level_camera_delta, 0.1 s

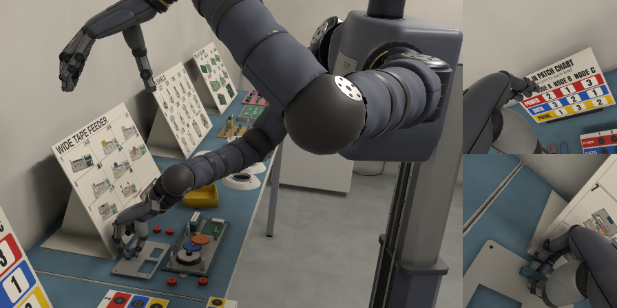R -190 678 1120, 0 100 0, -97 0 23, 8, tips 15 36 124, 24 58 125, 7 59 125, -10 43 56, -22 42 51. L -168 196 802, 0 100 0, 99 0 10, 96, tips 15 12 123, 21 -106 124, 4 -106 125, -13 -107 122, -28 -104 102. Base. Camera 699, 3 35 94, 100 -7 0

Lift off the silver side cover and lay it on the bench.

R500506499500506500492t502516495i499491497m499494498r500499501l500500500 L500500499500500500500 B500500500
